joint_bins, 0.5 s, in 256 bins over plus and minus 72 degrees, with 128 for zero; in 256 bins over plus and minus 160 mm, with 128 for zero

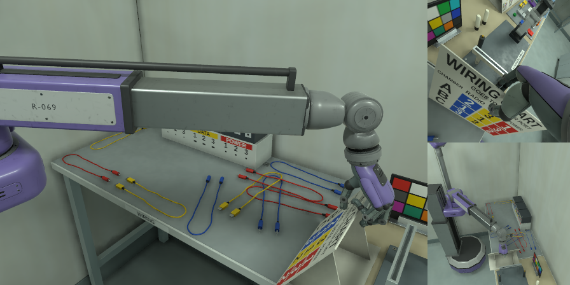R joints 49 87 289 -8 -75 34, 576 -604 951, -5 37 -93, 14 -92 -37, 35, tips 15 23 122, 23 73 123, 7 72 123, -9 31 78, -18 32 70. Torso joints 714. Base. Camera -43 -806 1423, 62 63 -46, 70 -71 -2

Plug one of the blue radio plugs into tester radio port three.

130 133 142 129 123 126 95 128 128 128 128 128 128 128 128 128 128 128 128 128 128 128 128 128 128 128
